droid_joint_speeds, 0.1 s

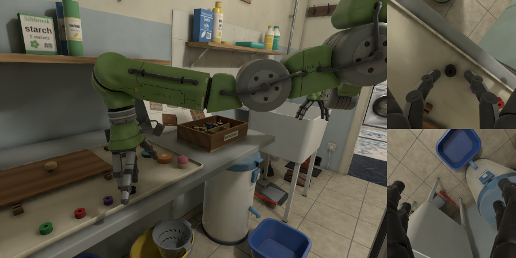R joints 62 17 5 93 114 155 5, 292 -584 62, 0 0 -100, 68 73 0, 126, tips 18 -74 147, 18 74 147, -18 74 147, -18 -74 147. L joints 35 -4 62 39 128 136 39, 418 433 41, -15 -9 -98, -57 82 1, 126, tips 18 103 129, 18 -103 128, -18 -25 154, -18 29 154. Torso joints 811. Base. Camera 7 698 331, 63 -71 -31, -74 -67 5

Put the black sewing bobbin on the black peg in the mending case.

[0.00, 0.00, 0.00, 0.00, 0.00, 0.00, 0.00, 0.00, 0.000, 0.000, 0.000, 0.000, 0.000, 0.000, 0.000, 0.000, 0.000, 0.000, 0.000, 0.000, 0.00, -0.02, -0.02, 0.03, 0.03, -0.04, 0.03, 0.00, 0.000, 0.000, 0.000, 0.000, 0.000, 0.000, 0.000, 0.000, 0.000, 0.000, 0.000, 0.000, 0.000, 0.000, 0.000, 0.00]
